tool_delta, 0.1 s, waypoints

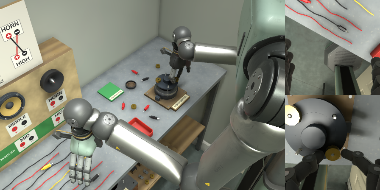R 169 892 970, 0 100 0, 56 0 83, 27, tips 0 -23 144, 23 82 143, 0 22 146, -23 81 143. L -160 800 478, 0 100 0, 25 0 97, 126, tips 0 76 145, 23 -74 147, 0 -74 147, -23 -74 147. Base. Camera 1001, 1 72 69, 100 -1 0

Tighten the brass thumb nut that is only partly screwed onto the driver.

R500500500500500500503t500500500i500516490m500501500r500515491 L500500500500500500500 B500500500
